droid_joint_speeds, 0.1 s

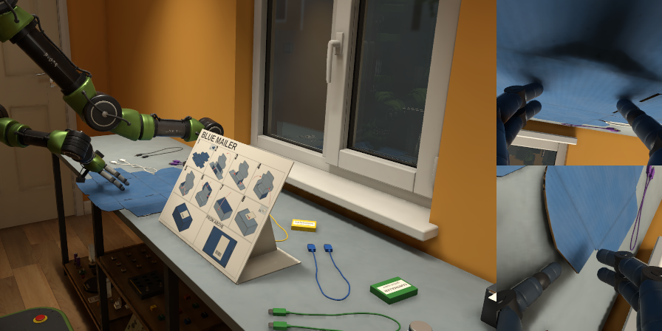R joints 4 32 51 6 -80 -65, 699 -163 37, 36 63 -69, 35 60 72, 39, tips 0 -29 145, 12 27 147, -12 27 146. L joints -51 -7 94 -51 -100 -19, 436 37 22, 68 1 -73, -9 99 -7, 83, tips 0 51 145, 12 -47 146, -12 -50 147. Torso joints 633. Base. Camera -60 -1471 533, 56 78 -28, 82 -57 2

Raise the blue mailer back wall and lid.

[-0.29, -0.46, 0.93, -0.02, -0.45, 0.34, 0.63, 0.000, 0.000, 0.000, 0.000, 0.000, 0.000, 0.000, 0.000, 0.000, 0.00, 0.00, 0.00, 0.00, 0.00, 0.00, 0.32, 0.000, 0.000, 0.000, 0.000, -0.010, 0.000, 0.000, 0.000, 0.000, 0.000, 0.000, 0.000, 0.00]
